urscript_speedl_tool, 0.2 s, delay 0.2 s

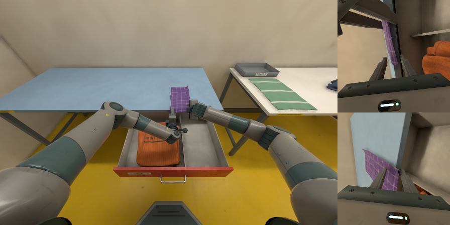R 152 604 634, -6 67 74, 1 74 -67, 52. L 29 608 616, 4 17 98, 0 98 -17, 50. Base. Head 0 45. Camera 1424, 0 71 70, 100 0 0

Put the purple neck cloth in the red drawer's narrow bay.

speedl(in_tool([-0.002, -0.004, -0.010, 0.00, 0.00, 0.00]), a=5) # right
rq_move(152) # right
speedl(in_tool([-0.001, -0.013, -0.003, 0.00, 0.00, 0.00]), a=5) # left
rq_move(156) # left
set_base([0.000, 0.000, 0.00])
set_head([0.00, 0.00])
